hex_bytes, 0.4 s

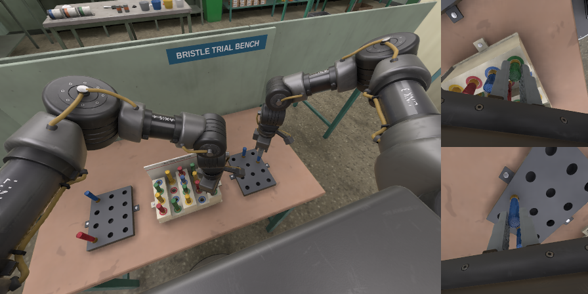R 171 596 444, 0 100 0, -38 0 -93, 16. L -25 588 273, 0 100 0, -34 0 -94, 15. Base. Camera 692, 0 79 62, 100 0 0

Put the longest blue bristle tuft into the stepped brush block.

8007FC7F2800800800FFF8078057F4800800800C01800800800
